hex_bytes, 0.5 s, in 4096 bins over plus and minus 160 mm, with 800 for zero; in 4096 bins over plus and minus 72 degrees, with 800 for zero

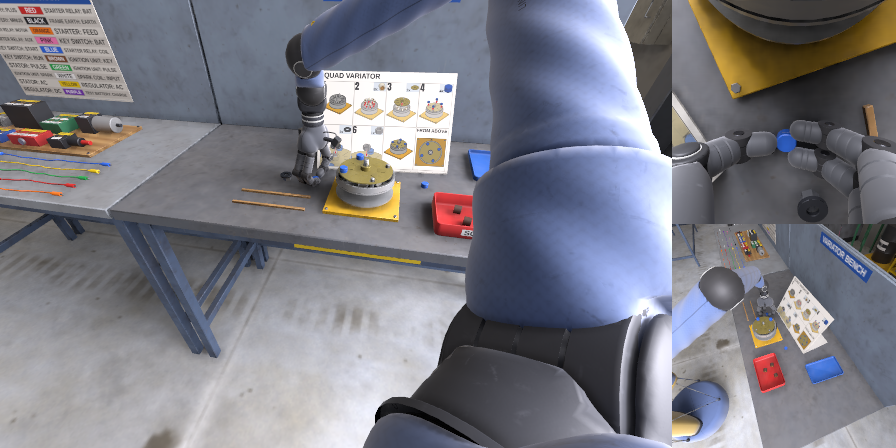R -63 477 802, 0 100 0, -55 0 -83, 11, tips 0 -19 158, 15 15 160, -15 15 160. Base. Head -43 39. Camera 484, 0 63 78, 100 0 0

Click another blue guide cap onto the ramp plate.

80280075D800800800FFF80083B7EF8007D87E98007CB7E8800800800800800
